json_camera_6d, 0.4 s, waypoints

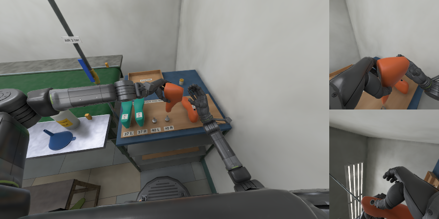R 135 -81 537, -78 -44 -44, 25 -88 41, 70, tips 15 4 124, 21 89 125, 4 90 125, -12 89 122, -27 88 109. L 28 -71 543, 66 45 60, -31 89 -34, 48, tips 15 -15 124, 20 -78 126, 4 -79 126, -13 -74 121, -28 -74 110. Base. Head -5 50. Camera 1456, 0 -64 -77
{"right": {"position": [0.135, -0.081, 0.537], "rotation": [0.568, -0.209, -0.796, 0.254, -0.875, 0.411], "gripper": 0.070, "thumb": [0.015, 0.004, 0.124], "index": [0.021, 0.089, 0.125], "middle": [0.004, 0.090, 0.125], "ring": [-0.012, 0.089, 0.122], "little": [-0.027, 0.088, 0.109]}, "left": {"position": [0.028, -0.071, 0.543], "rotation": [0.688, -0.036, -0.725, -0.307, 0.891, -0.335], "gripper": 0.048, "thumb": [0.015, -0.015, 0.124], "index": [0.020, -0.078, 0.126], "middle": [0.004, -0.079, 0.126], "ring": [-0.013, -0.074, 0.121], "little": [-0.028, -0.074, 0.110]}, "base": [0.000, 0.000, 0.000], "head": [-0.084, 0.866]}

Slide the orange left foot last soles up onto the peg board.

{"right": {"position": [0.126, -0.106, 0.585], "rotation": [0.347, -0.373, -0.861, 0.450, -0.739, 0.502], "gripper": 0.070, "thumb": [0.015, 0.005, 0.124], "index": [0.021, 0.089, 0.125], "middle": [0.004, 0.090, 0.125], "ring": [-0.012, 0.090, 0.122], "little": [-0.028, 0.092, 0.108]}, "left": {"position": [0.008, -0.057, 0.568], "rotation": [0.734, 0.337, -0.590, -0.518, 0.839, -0.165], "gripper": 0.034, "thumb": [0.017, -0.048, 0.115], "index": [0.020, -0.059, 0.122], "middle": [0.004, -0.067, 0.123], "ring": [-0.013, -0.070, 0.121], "little": [-0.028, -0.074, 0.109]}, "base": [0.000, 0.000, 0.000], "head": [-0.084, 0.866]}
